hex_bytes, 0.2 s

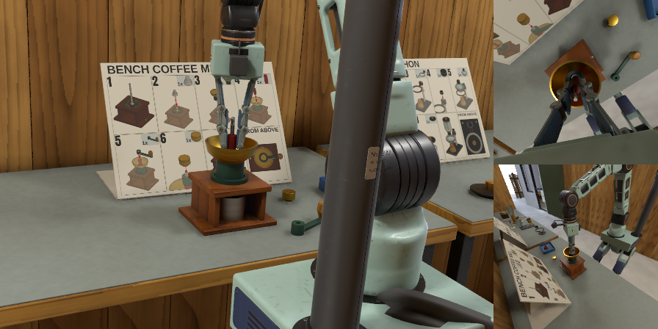R -6 335 1207, 0 100 0, 100 0 10, 18. Base. Camera 506, 2 31 95, 100 -7 0

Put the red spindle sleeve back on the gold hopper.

7FA803803800800800B9A800800800
